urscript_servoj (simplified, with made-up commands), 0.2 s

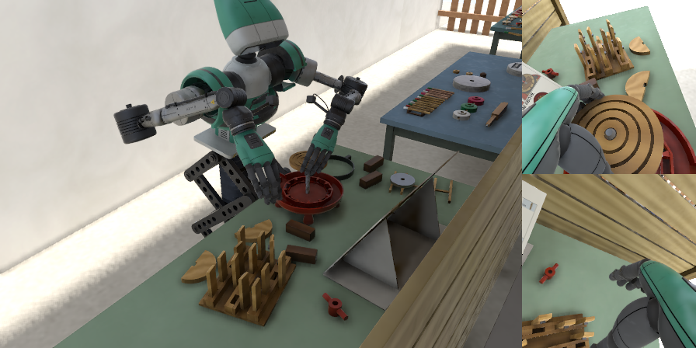R joints 5 95 26 106 78 -80 37, 483 -462 1106, 1 0 -100, 94 -34 1, 96, tips 15 -12 123, 21 106 124, 4 106 125, -13 107 122, -28 104 102. L joints 69 37 -66 118 88 -64 8, 348 -53 937, -34 -15 -93, -34 94 -3, 96, tips 15 22 118, 21 -116 118, 4 -113 121, -12 -108 120, -28 -107 101. Torso joints 232. Base. Camera 1065 -1177 1695, -54 66 -52, 78 62 -3
right: servoj([0.0826, 1.6500, 0.4462, 1.8443, 1.3687, -1.3966, 0.6408])
right: rq_move(0)
right: set_thumb([0.015, -0.012, 0.123])
right: set_index([0.021, 0.106, 0.124])
right: set_middle([0.004, 0.106, 0.125])
right: set_ring([-0.013, 0.107, 0.122])
right: set_little([-0.028, 0.104, 0.102])
left: servoj([1.1973, 0.6516, -1.1553, 2.0547, 1.5424, -1.1250, 0.1435])
left: rq_move(0)
left: set_thumb([0.015, 0.022, 0.118])
left: set_index([0.021, -0.116, 0.118])
left: set_middle([0.004, -0.113, 0.121])
left: set_ring([-0.012, -0.108, 0.120])
left: set_little([-0.028, -0.107, 0.101])
set_torso([0.232])
set_base([0.000, 0.000, 0.0000])

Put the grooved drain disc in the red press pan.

left: servoj([1.1446, 0.6595, -1.1852, 2.0413, 1.5000, -1.0842, 0.1051])
left: set_thumb([0.011, 0.006, 0.122])
left: set_index([0.019, -0.097, 0.124])
left: set_middle([0.006, -0.105, 0.123])
left: set_ring([-0.011, -0.102, 0.122])
set_base([0.000, 0.000, -0.0001])
